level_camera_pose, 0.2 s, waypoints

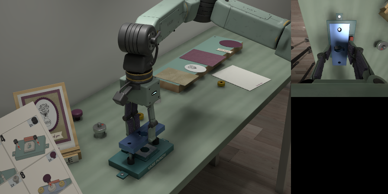R -33 572 862, 0 100 0, -79 0 62, 47. Base. Camera 660, -2 48 88, 100 4 0
R492643465500600500421500562047 B500500500

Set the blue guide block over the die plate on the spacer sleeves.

R492644465500600500421500562037
